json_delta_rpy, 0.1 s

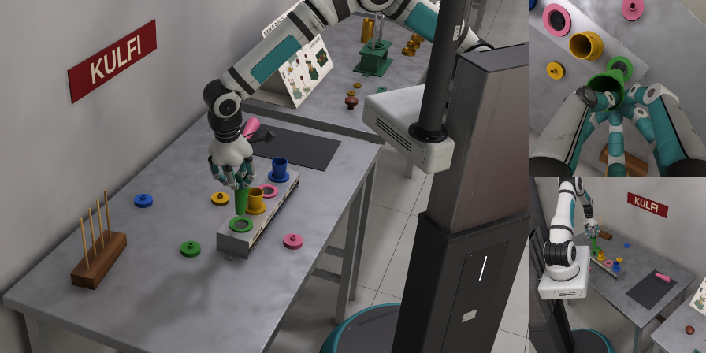R 150 577 203, 7 -18 -98, -38 90 -20, 0, tips 0 -10 145, 16 -2 144, 5 3 142, -5 3 142, -16 -2 144. Base. Camera -1091 1148 1123, 74 -39 -55, -44 -90 4

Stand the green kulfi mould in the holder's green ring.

{"arm": {"position": {"x": -0.4, "y": -0.5, "z": -1.3}}}
